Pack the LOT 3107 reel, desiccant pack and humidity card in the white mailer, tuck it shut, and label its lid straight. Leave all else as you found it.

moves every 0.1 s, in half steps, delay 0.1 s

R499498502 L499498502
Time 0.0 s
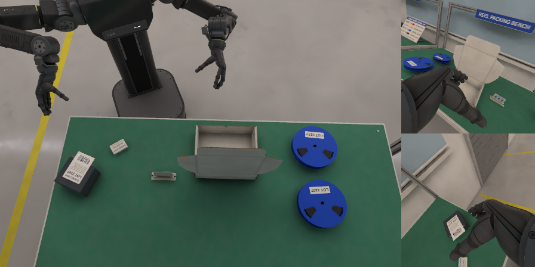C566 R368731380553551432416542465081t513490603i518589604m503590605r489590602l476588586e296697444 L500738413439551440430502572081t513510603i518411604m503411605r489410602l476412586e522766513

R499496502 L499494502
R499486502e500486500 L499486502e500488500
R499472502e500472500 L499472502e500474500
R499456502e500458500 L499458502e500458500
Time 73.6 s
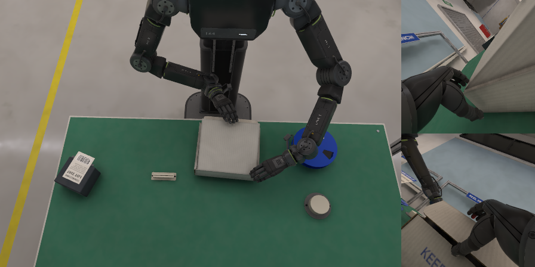C566 R527770385536545418518411459073t513497604i518583605m503582605r489583602l477581589e435753449 L551782335456589484580546538064t513499605i517424605m504422605r489422602l477422591e617732413

L499462535501522485500
Rt499501501 L502458553500534481500i501503500
L500460563499540479500i500496500
R499492502 L502462559499540479500i500492499
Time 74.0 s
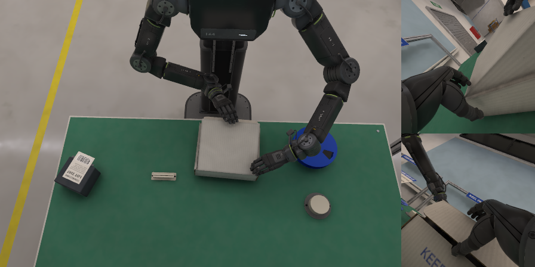C566 R527770385536545418518411459074t512496605i518583605m503582605r489583602l477581589e435753449 L551776343464593491590537524060t513499605i518430606m504422605r489422602l477422591e623725412

R498480499502500501500t499501500 L500468552500534481500i500492499
R499468497504500501500t500501500 L500476540501526485500
R499460497504498501500
R500458500504498501500
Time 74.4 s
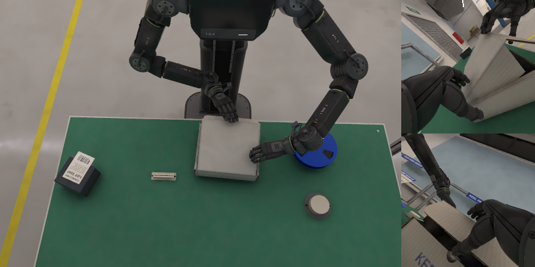C566 R527767385536547419519412457073t512497605i518583605m503582605r489583602l477582589e435753449 L552772350471596495595529509064t513499605i518423605m504422605r489422602l477422591e626721412

R498458499t500500499
R502466507505500504500t500502500i500498500m500499500r500495500l500497501e496498499
R509480524511500506500t500511502i500494501m500497500r500493500l500496502
R517488537518500508500t501520502i500490501m500495500 L499502504
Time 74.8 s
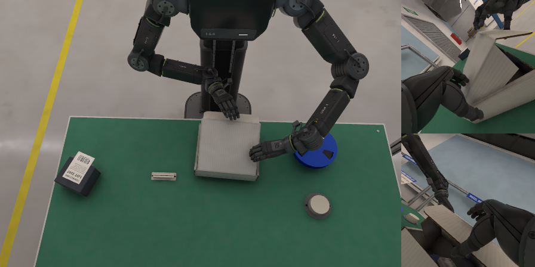C566 R527760386535550421521414454072t512497604i518580605m503581605r489579602l477578591e433752450 L552771350471596496595529508065t513499605i517421605m504422605r489422602l477422591e626721411

R526486542528500511500t501531500i500485501m500492500 Li501502501
R530476531533500515500t501522499i500490500m500495500
R532464511535500516500t501519498i500492500m500495500
R529468488533498515500t500484499i500500499m500493500r500492500l500495501 Li502502500
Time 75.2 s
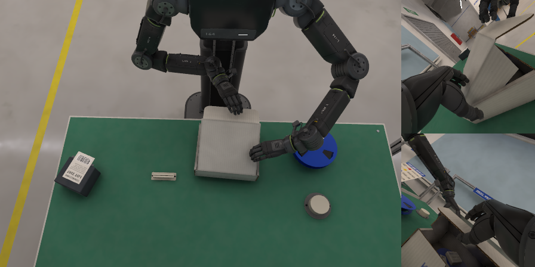C566 R532757391530566432527425439035t513523605i518566606m503574605r489576602l477578591e439755453 L552771350471596496595529508065t513499605i517421605m504422605r489422602l477422591e626721412

R523478469527498513500t500479498i500507499m500499500r500498500l500498501 Li502503500
R516490459522498509500t500477497
R510498457518500508500t500486497m500503500
R507500466513500506500t500493498 Li502504501
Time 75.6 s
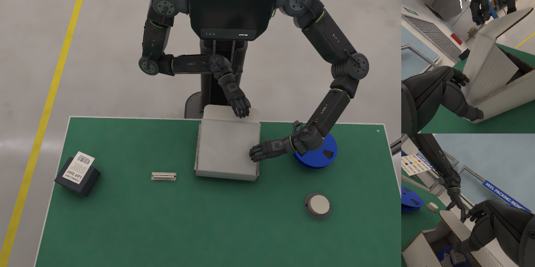C566 R535755386526577442532436430060t513500603i518572605m503573605r489574602l477576592e444756448 L552771350471596496595529508065t513499605i517421605m504422605r489422602l477422591e626721412

Rt499500500
Rt498504501
Rt498508501
R499498497t498509501 Li503505501
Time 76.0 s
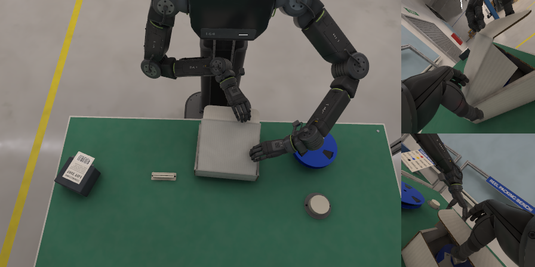C566 R536755383525580445533440427064t514496603i518573605m503573605r489574602l477576592e447756444 L552770350471596495595529508065t513499605i516421605m504422605r489422602l477422591e626721412

Rt497508500
Rt497507500 Li504506501
R499498496
R499498497t498506500
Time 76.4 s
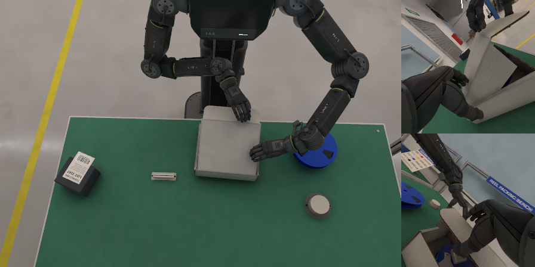C566 R536755383525580445533440427060t513501603i518573605m503573605r489574602l477576592e447756444 L552770350470595495595530509065t513499605i516420605m504422605r489422602l477422591e626721412

R499498510497500497500t498506500e493500502 Li504507500
R497500522493500496500t498506500 Li505508500
R496500537491500495500t498506500
R496500545489500496500
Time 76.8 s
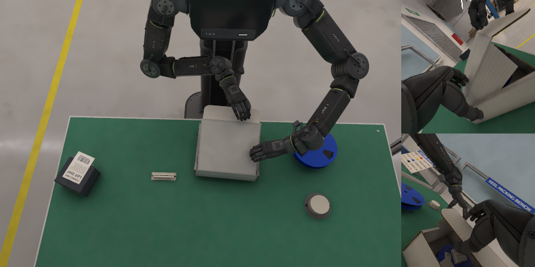C566 R536755386526578443532438429055t511505603i518573605m503573605r489574602l477576592e446756446 L552771350470595496595530508065t513499605i518421605m504422605r489422602l477422591e626721412

R497500547489500496500t500504500 Li503508501
R497496541490500497500t501503501
R500480527491498495500t501502501
R498464512489500494500t501500501
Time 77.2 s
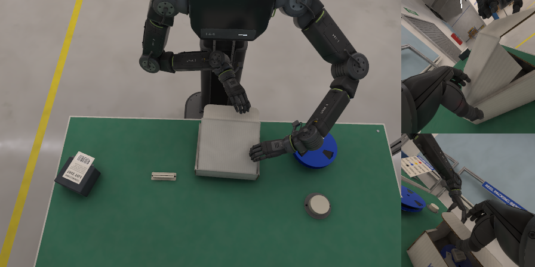C566 R536755392527575439531433432052t511509604i518573605m503573605r489574602l477576592e444757451 L552771350471596496595529508063t513499605i521425605m504422605r489422602l477422591e626721412

R499450497489500494500t501497500 Li499504501
R499448485489500494500t501496500e506500477 Li498503501
R498462466494500498500e506498462
R499486451500500500500e504496455 Li499501500
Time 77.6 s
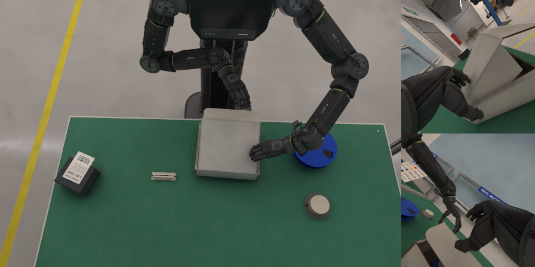C566 R536747391530570435529428436054t512506604i518573605m503573605r489574602l477576592e445757451 L552771350471596496595529508063t513499605i520426606m504422605r489422602l477422591e626721412

R498514453506500502500 Li499501500
R498532466508500502500 Li498500500
R499542479508500502500 Li498499500
R496546486507500504500
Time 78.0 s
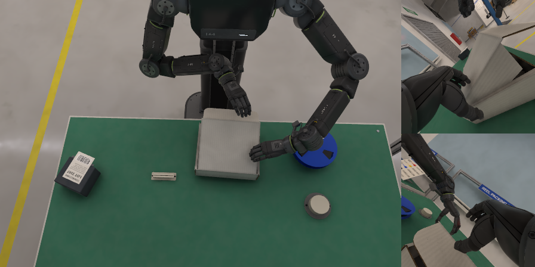C566 R536749383529572437530431434055t512505604i518573605m503573605r489574602l477576592e445756445 L552771350472596496596529508063t513499605i518425606m504422605r489422602l477422591e626721412

R497544484507500504500 Li499498499
R496542480509500505500 Li500498499
R499538477515500507500 L497498501
R500534475520500509500
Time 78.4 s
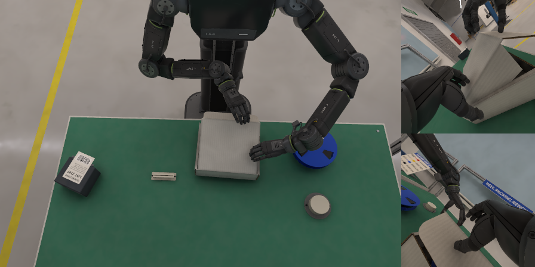C566 R535758380526577442532436430056t513505604i518573605m503573605r489574602l477576592e445756443 L552771350472596496596529508064t513499605i517423605m504422605r489422602l477422591e626721412

R500530475522500509500 L497502501498500499500i500499500
R498528474518500508500e505494466
R497526476513500506500e501494471 L499504504496500501500
R496522480 L498504506496500501500
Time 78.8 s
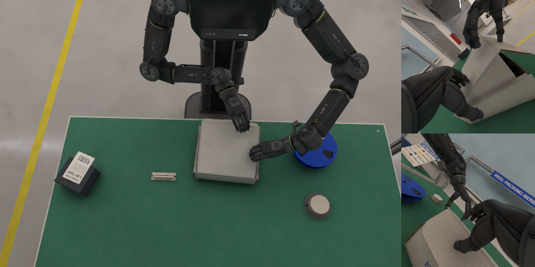C566 R536763376523584450535445424056t513505604i518573605m503573605r489574602l477576592e446755439 L552772350472596495596528507064t513499605i517422605m504422605r489422602l477422591e626721412

R495516488
Rt499501500
hold
Rt498501501
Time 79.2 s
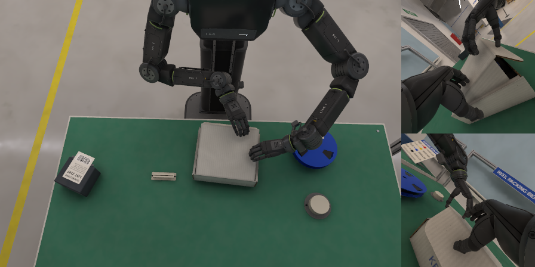C566 R535765374522585452535447423056t514504604i518573605m503573605r489574602l477576592e446755437 L552772350472596493595529507064t513499605i517422605m504422605r489422602l477422591e627721412

hold
hold
Rt498501500
hold
Rt497502499 L497498501
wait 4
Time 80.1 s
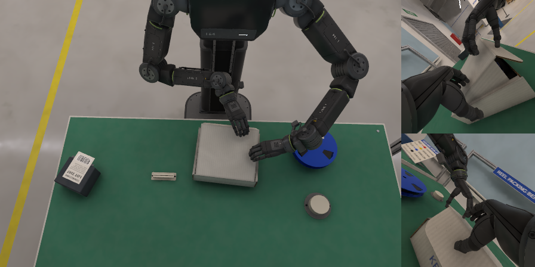C566 R535765374522585452535447423056t512505604i518573605m503573605r489574602l477576592e446755437 L552772350472596494595529507064t513499605i517422605m504422605r489422602l477422591e627721412

L495490488499498502500
L492484472501494504500
L490492455501484511500
L488506446503472516500
Rt499501500 L488520441504466520500
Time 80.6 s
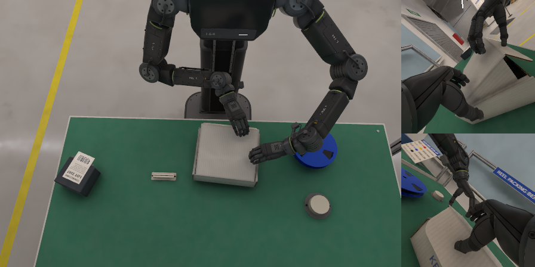C566 R535765374522585452535447423055t512505604i518573605m503573605r489574602l477576592e446755437 L551771346469595493594531510064t513499605i517422605m504422605r489422602l477422591e625722411

L485524436505464523500
L483530429502470520500
Rt500501500 L482536420501476515500
L481544429
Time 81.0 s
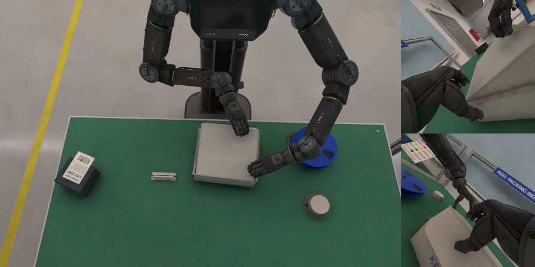C566 R535765374522585452535447423055t512505604i518573605m503573605r489574602l477576592e446755437 L548775335459591489586542529064t513499605i517422605m504422605r489422602l477422591e618727409

L482550446
L488550473
L493546496
L498532512
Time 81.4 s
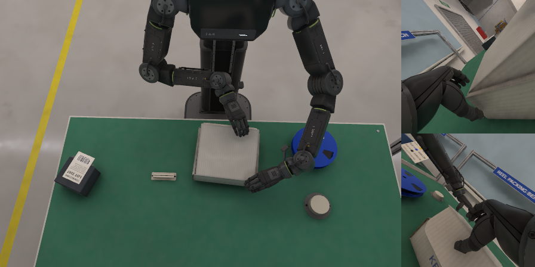C566 R535765374522585452535447423056t512505604i518573605m503573605r489574602l477576592e446755437 L545783324456589487582545534064t513499605i517422605m504422605r489422602l477422591e606732402

Rt500504500i500497500m500497500r500497500l500497500 L500518521
R498502499498500499500t500506500i500495500m500495500r500495500l500495500
R498504499496502499500i500495500m500495500
R496506499495502496500t501510500i500496500m500499500r500496500l500498500 L498500506
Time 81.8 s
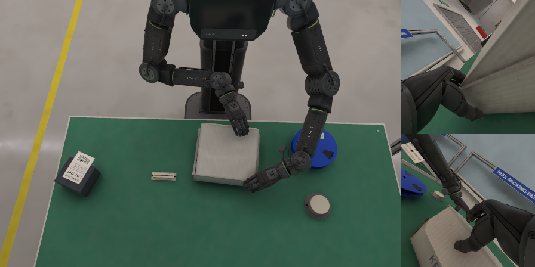C566 R535765374522585452535447423051t512506604i518570605m503570605r489571602l477571592e446755438 L545787326457589486582545534065t513499605i516421605m504422605r489422602l477422591e606734404

R496506499493504496500t501519498i500492499m500497499r500495500l500496500 L498500506500500500500i502502501
R496504499492502498500t502529494i500487498m500493498r500495500l500495500
R495502496492504498500t502533491i500484497m500490498 Li503503501
R495494496492502498500t501521494i500491498m500494499r500496500l500496500
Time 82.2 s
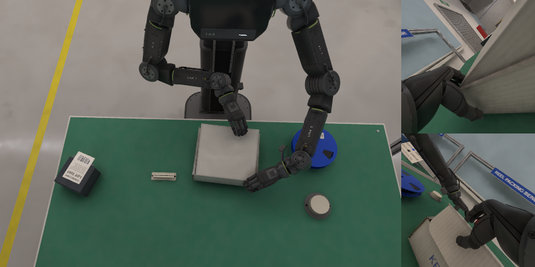C566 R535766373522583449533444424033t514518604i518561604m503566604r489566602l477567592e446755439 L545787327457589486582545535065t513499605i516420605m504422605r489422602l477422591e606734404

R494486492t497492501i500504501m500501501r500499500l499500500 L499500504
R495480488494500498500t495489502i500506502l500501500 Li503504501
R494478487t494487502i500507502m500503502 Li504505501
R495480488500500500500t494493501i500502500m500501501 Li503505500
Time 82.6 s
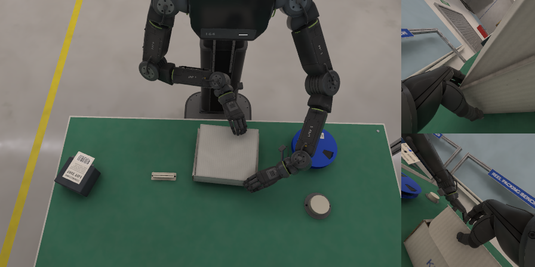C566 R534764372523581446532441425036t515514604i518564606m503563605r489564602l477566592e446755439 L545787326457589486582545535065t513499605i517421605m504422605r489422602l477422591e606734404

R496484486507500504500
R497492482515500507500t495502500
R498498480518500508500t496506500
Rt497509499
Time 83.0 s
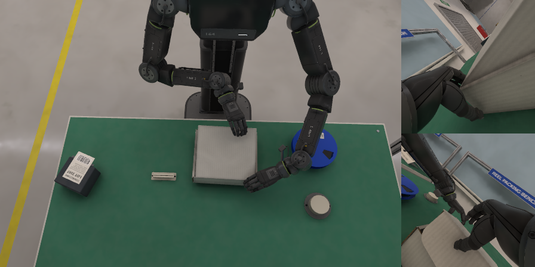C566 R534762370521584451533446422047t512505605i518564605m503564605r489564602l477566592e447754435 L545787327457589486582545535064t513499605i518423605m504422605r489422602l477422591e606734404

Rt497512499
Rt497515499
Rt498517499 Li501502501
Rt498517499
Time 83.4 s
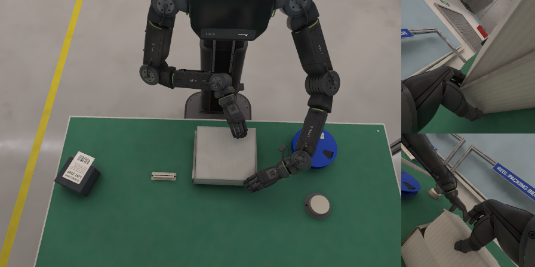C566 R533762369520587454534450420046t511505605i518564605m503564605r489564602l477566592e447754434 L545787326457589486582545535064t513499605i518423605m504422605r489422602l477422591e606734404

Rt499517498
Rt500516498
Rt500515498
Rt501514498
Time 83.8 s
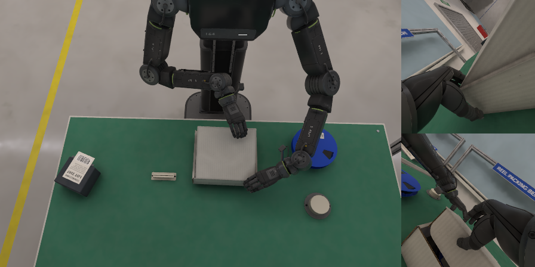C566 R533762369520587454534450420038t511513604i518564605m503564605r489564602l477566592e447754434 L545787326457589486582545535065t513499605i517422605m504422605r489422602l477422591e606734404

Rt501513498
Li503503500
hold
R501500496500500500500t501511499 Li504503500
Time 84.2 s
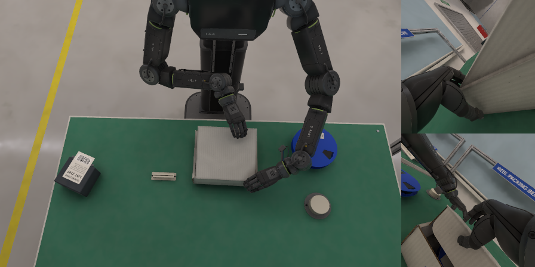C566 R533762369520587454534450420035t512516604i518564605m503564605r489564602l477566592e447754434 L545787326457589486582545535064t513499605i517422605m504422605r489422602l477422591e606734404

R501506496505500504500
R502512494513500506500
R502520494516500507500t501509499 Li504503501
R502524494518500508500
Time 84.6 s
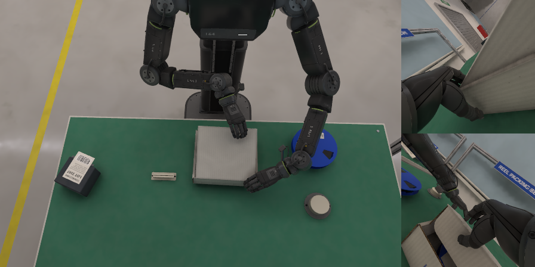C566 R533763369518589457534454418034t512518604i518564605m503564605r489564602l477566592e448754433 L545787326457589486582545535064t513499605i517423605m504422605r489422602l477422591e606734404

R503528499t501507499e505496485
R501528503t500507500e499498496
R499530504t500507500i500499500
R499528504496500499500t499507499
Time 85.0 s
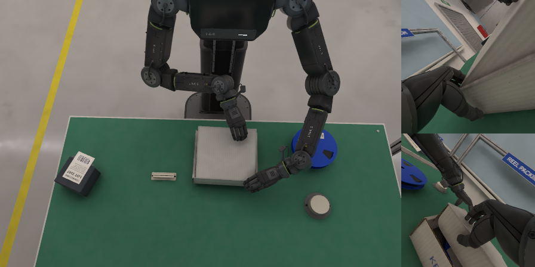C566 R534768370515592465536462415035t513516605i518564605m503564605r489564602l477566592e449754431 L545787326457589486582545535064t513499605i518422605m504422605r489422602l477422591e606734404

R499520502t499508499
hold
hold
Rt498509498
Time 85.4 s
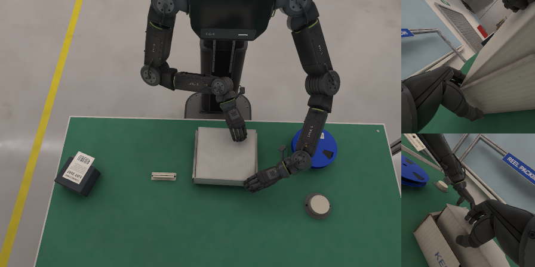C566 R534771370515592463536460415037t514514605i518564605m503564605r489564602l477566592e449754433 L546787326457589486582545535064t513499605i518422605m504422605r489422602l477422591e606734404

hold
Rt498508498i500501500m501502500r500502500l500501500
R498502499502500501500t498502499i500508501m501509500r500507500l500507500
R497504501504500501500t497495500i500515500m501514500r500513500l500509500
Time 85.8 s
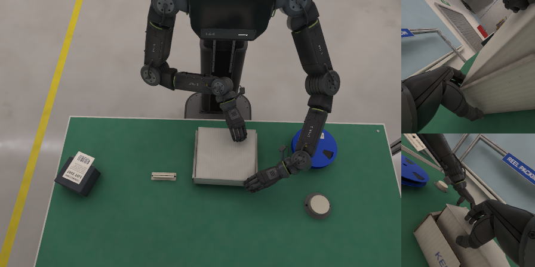C566 R534771370516592463536460416037t514514605i518564605m503564605r489564602l477566592e449754433 L546787326457589486582545535064t513499605i518422605m504422605r489422602l477422591e606734404

R497502503504500501500t497490500i500518499m500514500r500513500l500510499
R496502505504500501500t497490500i500510499m499508500
R496500507504500501500t497492500i500502500m499502500l500504498
R496500507505500504500i500497500
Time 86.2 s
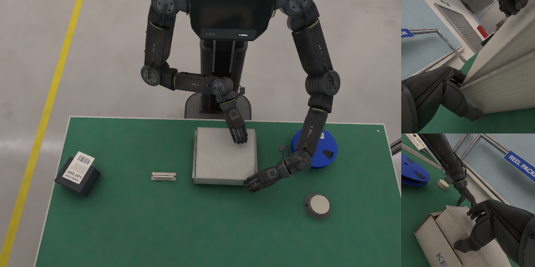C566 R534772370515593465536462415064t512504605i518581605m504579605r489578602l477577591e449754433 L545787326456589486582545535064t513499605i520423606m504422605r489422602l477422591e606734404

R496500507t500497500
R498500508506500502500t501500500
R497500510t502501500l499503499 Li500501500
R497500510506500502500
